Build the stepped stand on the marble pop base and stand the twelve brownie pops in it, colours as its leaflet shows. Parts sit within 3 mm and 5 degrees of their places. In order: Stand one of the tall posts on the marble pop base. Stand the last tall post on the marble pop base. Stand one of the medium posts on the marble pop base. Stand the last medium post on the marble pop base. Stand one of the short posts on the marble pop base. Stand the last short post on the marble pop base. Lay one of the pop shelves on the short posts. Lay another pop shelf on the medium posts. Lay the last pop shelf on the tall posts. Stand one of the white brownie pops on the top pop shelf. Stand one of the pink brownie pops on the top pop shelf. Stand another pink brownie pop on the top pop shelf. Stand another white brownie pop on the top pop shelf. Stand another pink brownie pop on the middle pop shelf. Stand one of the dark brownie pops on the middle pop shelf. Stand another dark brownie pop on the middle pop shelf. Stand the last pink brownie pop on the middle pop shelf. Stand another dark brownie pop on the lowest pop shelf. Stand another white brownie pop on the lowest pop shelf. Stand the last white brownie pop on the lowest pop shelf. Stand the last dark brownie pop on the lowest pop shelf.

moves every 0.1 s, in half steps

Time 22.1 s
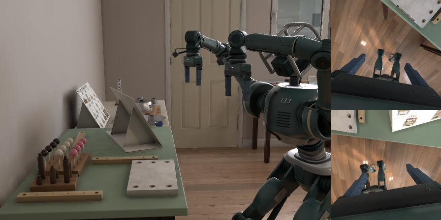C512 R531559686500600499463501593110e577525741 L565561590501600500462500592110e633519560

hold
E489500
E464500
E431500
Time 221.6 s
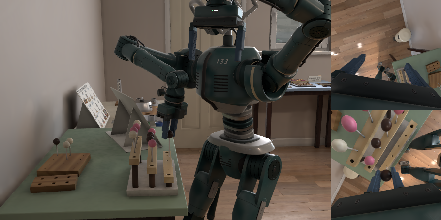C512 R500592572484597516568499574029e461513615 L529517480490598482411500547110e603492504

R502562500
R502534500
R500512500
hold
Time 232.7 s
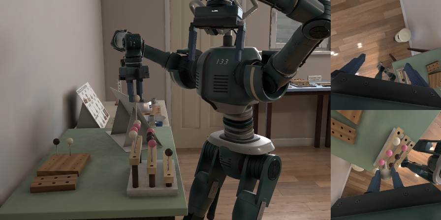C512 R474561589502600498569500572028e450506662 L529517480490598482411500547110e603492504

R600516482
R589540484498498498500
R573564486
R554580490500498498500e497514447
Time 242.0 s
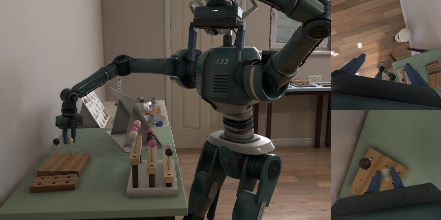C512 R389618645491599510574500568028e448535684 L529517480490598482412500547110e603492504

R500466500
R502456498
R510440497
R523426495
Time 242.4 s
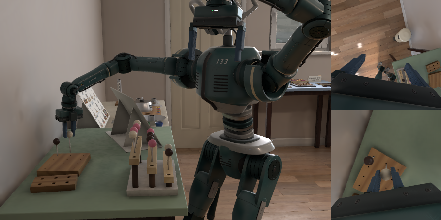C512 R390609645490599510573500568028e450532687 L529517480490598482411500547110e603492504

R546420492e519472537
R568424488e526476546
R587434484500498498500e529482549
R595444483498498498500
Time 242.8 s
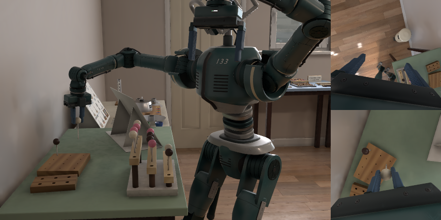C512 R403593643490599510573501568028e455527696 L529517480490598482411500547110e603492504

R604450483498498498500
R606456481
R606460479500498498500
R607462475
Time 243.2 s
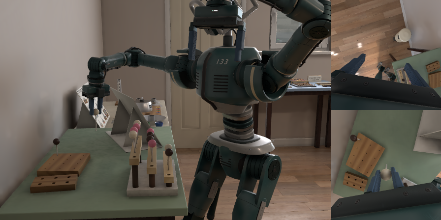C512 R424583640490599509572501569028e460528704 L529517480490598482411500547110e603492504

R607462469499498496500
R606462465499498496500
R605460458499498496500e491472480
R602460454498498498500e486460470
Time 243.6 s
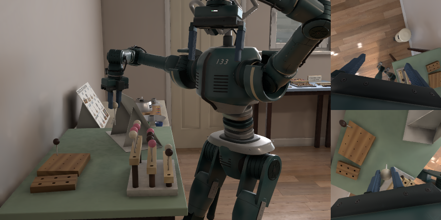C512 R446575633491599508571501570028e460525703 L529517480490598482412500547110e603492504

R600460450498498498500e482452457
R599462443499498496500e478446442
R598462437499498496500e478436428
R594462435499496496500
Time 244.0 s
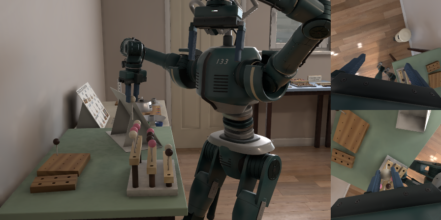C512 R466567623491599508570501571028e456514692 L529517480490598482411500547110e603492504

R594466433
R593476430499498496500
R589500430499498496500e497442393
R584526433499498496500e502456389
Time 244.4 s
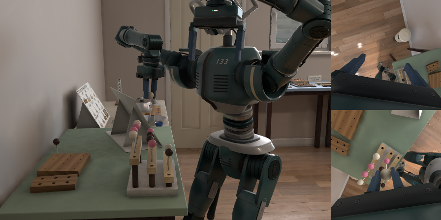C512 R485563609492599508569500573028e454501672 L529517480490598482411500547110e603491504

R571554443
R557576456499498496500
R539590469
R527596478
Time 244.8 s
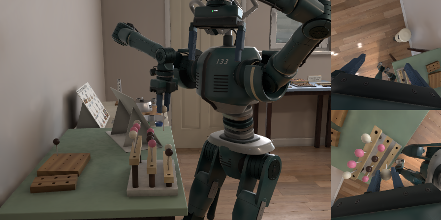C512 R496577600493599507568500573028e453500651 L529517480490598482411500547110e603492504

R518598486e493534436
R513594492
R507582495498500500500
R503564496
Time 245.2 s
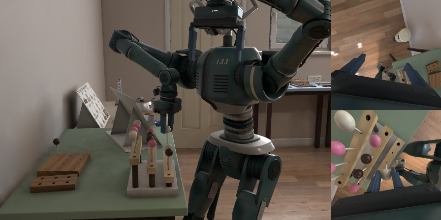C512 R499596598493600507568499573028e452508639 L529517480490598482411500547110e603492504

R500536500
R502512500
hold
hold
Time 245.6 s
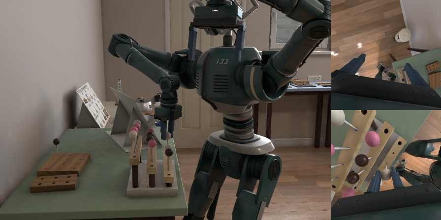C512 R499601598493600507568500573028e451511637 L529517480490598482411500547110e603492504

R499506496500500500496
R499512494500500500509
R498516498
R498518502
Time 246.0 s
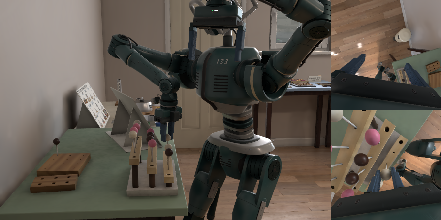C512 R499603598493600507568500573028e451512636 L529517480490598482412500547110e603492504

R498516502500500500509
R500512500500500500509
hold
R500502500500500500509
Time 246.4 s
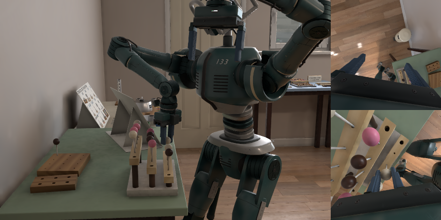C512 R499605598493600507568500573029e451514635 L529517480490598482411500547110e603492504

hold
hold
R504506503498500502500
R506510503497500504500
R506514503
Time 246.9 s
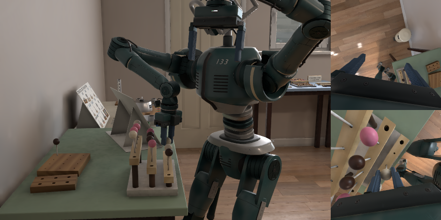C512 R499606598492600506568501573029e451514634 L529517480490598482411500547110e603492504

R504514503500500502500
R502514502500500500509
R500512500500500500500
R500508500500500500509
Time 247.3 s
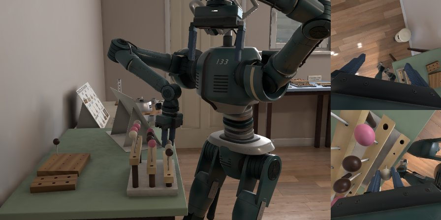C512 R500609598491599505568502573029e451516632 L529517480490598482411500547110e603492504

R500506500500500500509
R500504500500500500509
R500502500500500500511
hold
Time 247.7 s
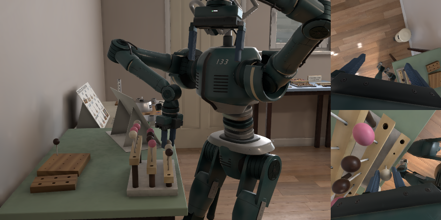C512 R500609598491599505568502573038e451516632 L529517480490598482412500547110e603492504

hold
hold
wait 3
R500492500
R498480500e505480505
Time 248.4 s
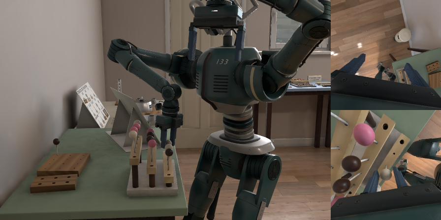C512 R500609598491599505568502573040e451516632 L529517480490598482411500547110e603492504

R496452501
R493424503
R485404506
R472398512502500502500
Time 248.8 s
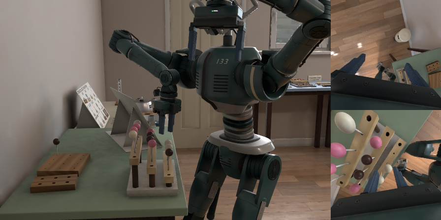C512 R497592599491599505568503573040e452507640 L529517480490598482412500547110e603492504

R451402519504502503500
R434416527506502503500
R413438532505502505500e504492600
R400460538507502505500e502506595
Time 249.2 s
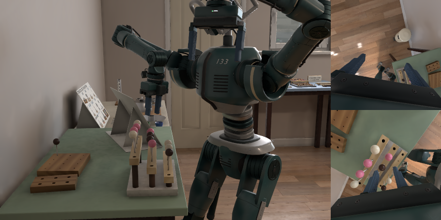C512 R483577605489599508569502573040e452501661 L529517480490598482411500547110e603492504

R391482543507502505500e499524589
R387500544507502507500e499532577
R387516544509502507500e499534563
R387526544509504507500e499538550
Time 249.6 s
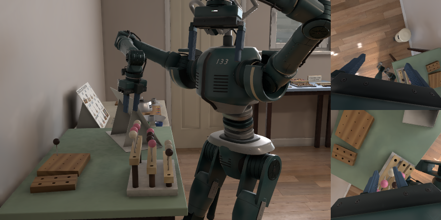C512 R460577613486598513569501572040e452507677 L529517480490598482412500547110e603492504

R387534544507504507500e500536544
R389538543507502507500
R391538543507502507500e498540528
R391540545507502507500e497546524
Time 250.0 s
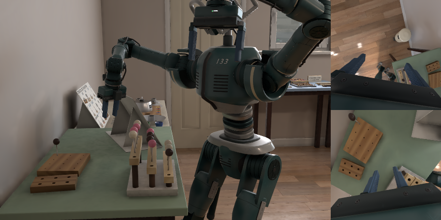C512 R437584621482597517571501571040e452515685 L529517480490598482411500547110e603492504

R391540545507502507500
R393538543507502507500
R391538543507502507500e494532501
R393540541507502507500e492530497
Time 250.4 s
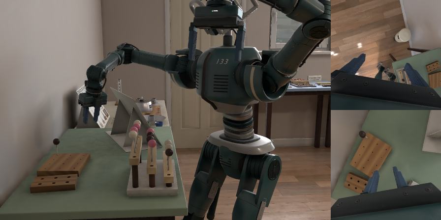C512 R415591630479595521572500570040e451522688 L529517480490598482411500547110e603492504

R395540544507502507500
R397538542507502507500
R399538540507502507500
R400540538507500507500
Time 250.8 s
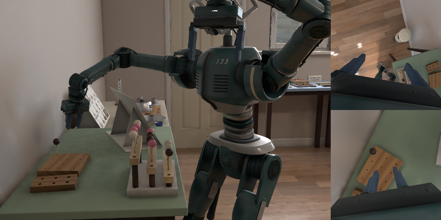C512 R394599638476594526573500568040e449526684 L529517480490598482412500547110e603492504

R402540538507500507500
R406540537507502507500
R425538530
R447536521503500505500
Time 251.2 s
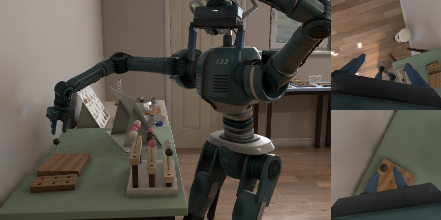C512 R377606644474592529574500567040e446532676 L529517480490598482412500547110e603492504

R472522510
R490510503
hold
R498500500
hold
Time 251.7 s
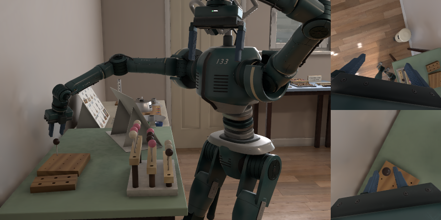C512 R374608645472591530573500568040e445534673 L529517480490598482411500547110e603492504

R498504500
R496520501
R493540505
R495550505
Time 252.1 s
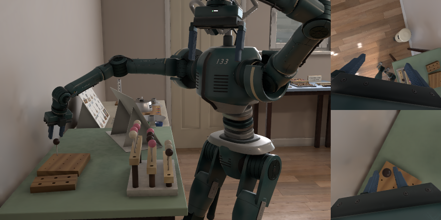C512 R373612645472591530573500568040e445536672 L529517480490598482411500547110e603492504

R498548502
R500530500
hold
hold
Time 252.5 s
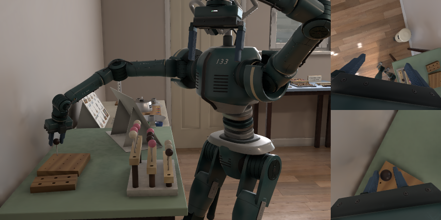C512 R373619646472591530573500568040e445539670 L529517480490598482412500547110e603492504

R500500500500500500487
hold
hold
hold
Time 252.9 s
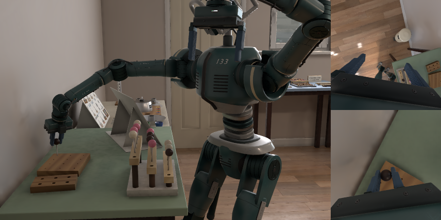C512 R373619646472591530573500568028e445539670 L529517480490598482411500547110e603492504

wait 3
R500498500
R500494500
R500486500
R500476500
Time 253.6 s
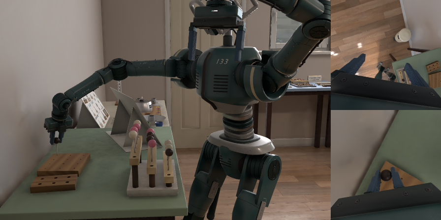C512 R373617646472591530573500568028e445539670 L529517480490598482411500547110e603492504

R500466500
R504458499
R527452498e506462527
R555448496500502500500e515458551
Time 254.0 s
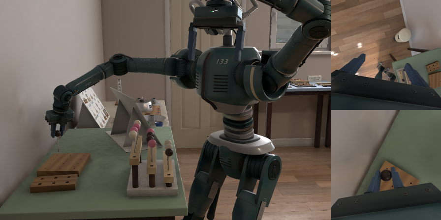C512 R377608645472591530573500568028e445533674 L528517480490598482411500547110e603492504

R581448497e522476572
R596448496
R604450497498504498500
R606452495
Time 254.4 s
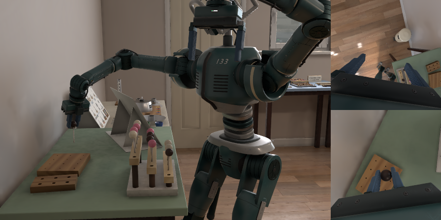C512 R397598645473592529575501567028e451529689 L529517480490598482412500547110e603492504

R608454495
R608456493500504500500
R609456489
R609454485498504498500
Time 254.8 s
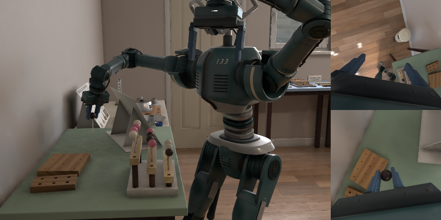C512 R419588643473592529576501566028e456528698 L529517480490598482411500547110e603492504

R607454483
R606456479e504478501
R607456473498504498500e498468488
R606454467
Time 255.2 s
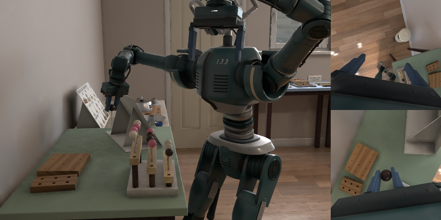C512 R442579639474592529577502564028e457525699 L529517480490598482411500547110e603492504

R604454462
R603454460501502496500
R602454454499504496500
R602456450e485436421
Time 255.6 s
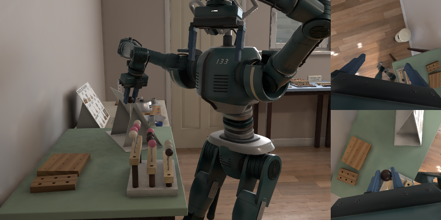C512 R462569631475592529578502563028e454516689 L529517480490598482411500547110e603492504

R600460448498502498500e493430410
R603468446498502498500e498430401
R601488446e503438391
R596512447499502496500
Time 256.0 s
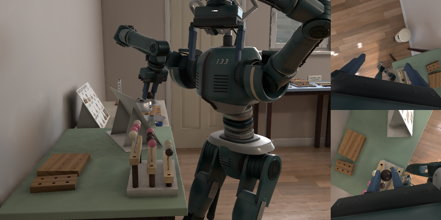C512 R480564622475592529579502562028e453501669 L529517480490598482411500547110e603492504

R585542454
R570568460499502496500
R553588471
R535596481498502498500e490548412
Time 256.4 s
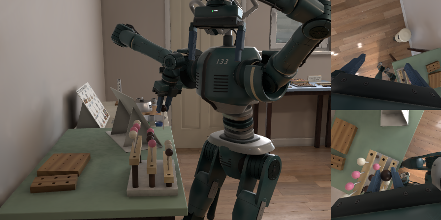C512 R495579614476593529579502561028e454501646 L529517480490598482411500547110e603492504

R524600487
R516596490
R509584495
R504564499
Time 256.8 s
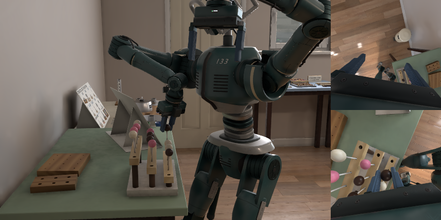C512 R498598613477593529580501561028e452513632 L529517480490598482412500547110e603491504

R502536500
hold
hold
hold
R499506494500500500496
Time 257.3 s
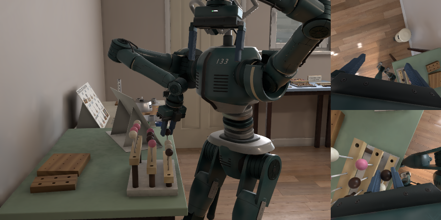C512 R498601613477593528580502561028e452516630 L529517480490598482411500547110e603491504

R499514490500500500509
R499518496
R498516502
R499514504500500500509
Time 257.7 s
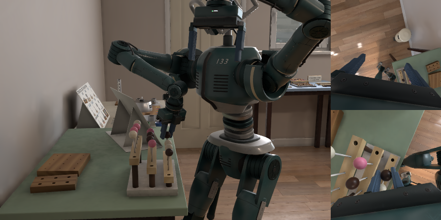C512 R498604612477593528580501561029e452518629 L529517480490598482411500547110e603491504

R500512502
R500508500500500500509
hold
hold
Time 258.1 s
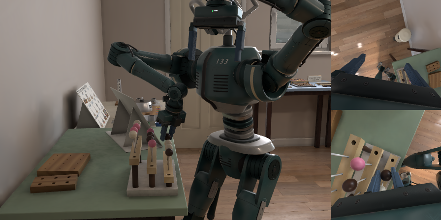C512 R498605612477593528580501561029e452519628 L529517480490598482412500547110e603491504

hold
R502504502498500502500
R506510503
R506514503498500502500
R504514503498500502509
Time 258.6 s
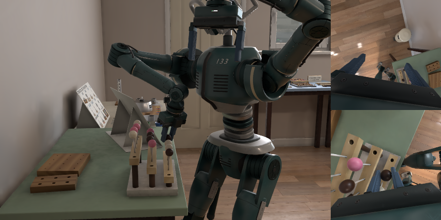C512 R498607613476593527579503561029e452520627 L529517480490598482412500547110e603491504

R502514502498500502509
R500512502
hold
R500504500500500498509
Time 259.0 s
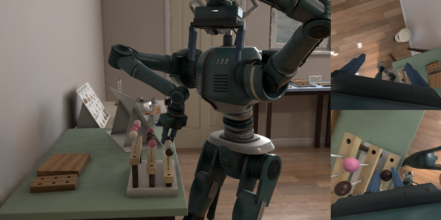C512 R499609613475593526579505561029e452522626 L529517480490598482412500547110e603491504

hold
R498504500500500500511
hold
R500500500
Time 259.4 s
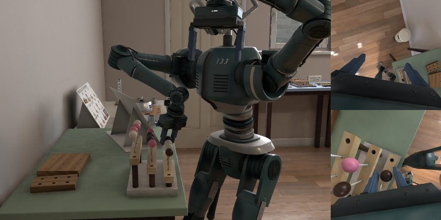C512 R498610613475593526579504561040e452522626 L529517480490598482412500547110e603491504

hold
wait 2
R500498500
R500492500
R500480500e503480505
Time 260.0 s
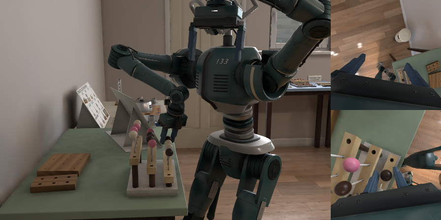C512 R499608613475593526579504561040e452522626 L529517480490598482411500547110e603491504

R498454500e504460517
R498426498
R497404495
R493396491498500498500
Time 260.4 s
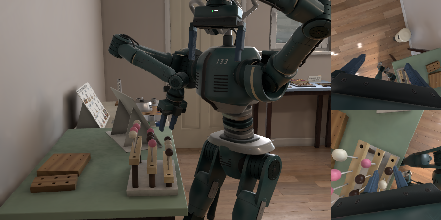C512 R498595612475593526579504561040e453511632 L529517480490598482411500547110e603492504

R488392486499498496500
R481396477497496495500
R469406459493496493500
R458424443491494491500e499484546
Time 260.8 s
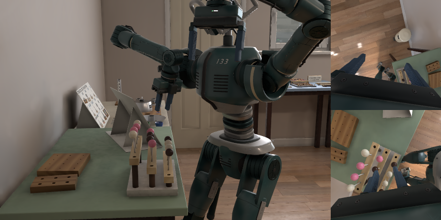C512 R494572605479596521578504562040e453502645 L529517480490598482412500547110e603492504

R444460425488492488500e492508527
R436498414486490486500e485530508
R432522409484488484500e480544497
R432532409484488484500e481546489
